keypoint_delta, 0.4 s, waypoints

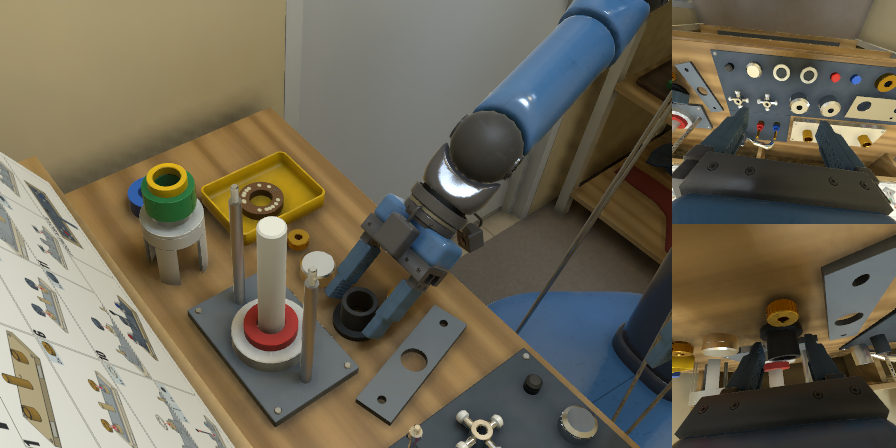R 67 674 498, -56 71 -44, 62 0 -79, 56. L 337 519 306, -23 96 -15, 54 0 -84, 94. Base. Camera 703, 5 73 68, 100 -6 0

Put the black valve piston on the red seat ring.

R500498500518502478483502524 L500500500 B500501500
